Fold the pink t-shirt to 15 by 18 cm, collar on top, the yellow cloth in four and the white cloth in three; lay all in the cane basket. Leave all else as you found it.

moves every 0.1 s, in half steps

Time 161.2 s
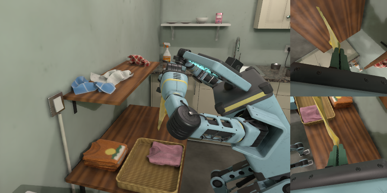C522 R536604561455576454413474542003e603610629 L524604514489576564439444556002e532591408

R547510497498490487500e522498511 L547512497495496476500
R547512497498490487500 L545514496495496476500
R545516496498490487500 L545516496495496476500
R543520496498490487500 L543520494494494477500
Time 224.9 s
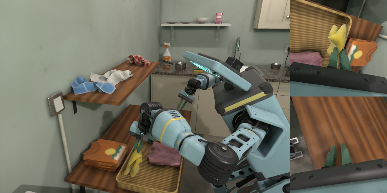C522 R555659577447577464416461538014e650617636 L487642433470595508408469523007e551605371

hold
hold
hold
hold
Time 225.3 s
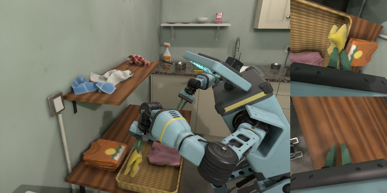C522 R555659577447577464416461538014e650617636 L487642433470595508408469523007e551605371

L500504500501500498500
L500510500
L502520499499500498500
L505526497499500496500
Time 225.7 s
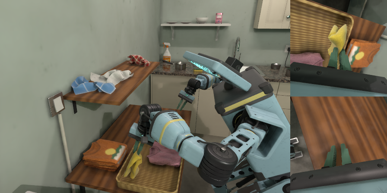C522 R555659577447577464416461538014e650617636 L487645433471596507407470523007e551606371

L509528498499500496500
L516530496498500493500
L524526495498500493500
L531522492498500493500
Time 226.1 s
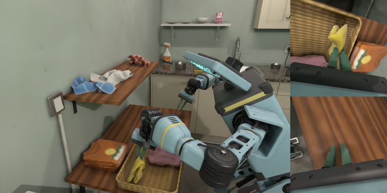C522 R555659577447577464416461538014e650617636 L491651432476597506406475524007e552608370

L536516492498500491500
L536512490498500491500
L536508490498500491500
L538506492498500491500
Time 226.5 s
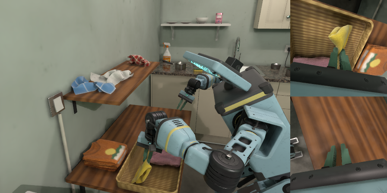C522 R555659577447577464416461538014e650617636 L499653430482598505405481524007e555609367

L538504492498500493500e515496490
L538506490498500493500
L538508490498500491500
L536512490498500491500
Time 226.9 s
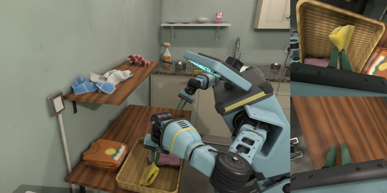C522 R555659577447577464416461538014e650617636 L507655428487599503404487525007e559609364

L534514491498500491500
L533518493496500491506
L533520493496500491500
L531522492498500491500
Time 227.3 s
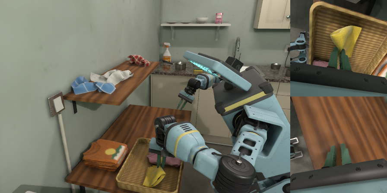C522 R555659577447577464416461538014e650617636 L515659426494600501403494525007e561610362

L527524493498500491500
L524526495
L524530495499500496500
L523530494499500496500
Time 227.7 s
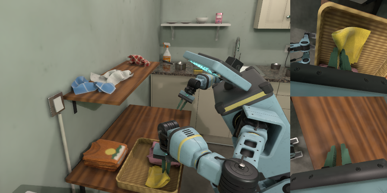C522 R555659577447577464416461538014e650617636 L520665425498600500403498525007e564612361

L518528495499500496500
L514524496
L511518499499500498500
L506512500
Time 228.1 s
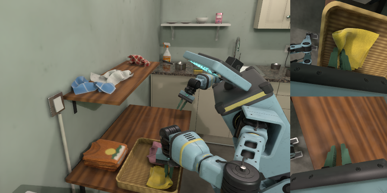C522 R555659577447577464416461538014e650617636 L523670424500600500403500525007e565614360

L502506499
hold
hold
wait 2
L500500500500500500517
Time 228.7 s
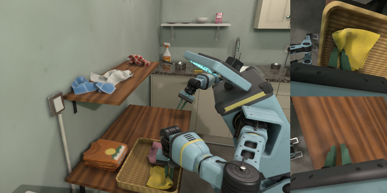C522 R555659577447577464416461538014e650617636 L523670424500600500403500525007e565614360

hold
hold
hold
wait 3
L500498500
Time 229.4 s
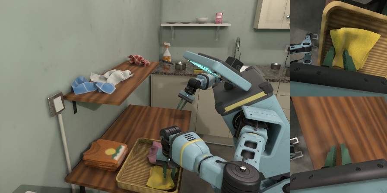C522 R555659577447577464416461538014e650617636 L523670424500600500403500525024e565614360

hold
L502496499
L507494498
L509492498
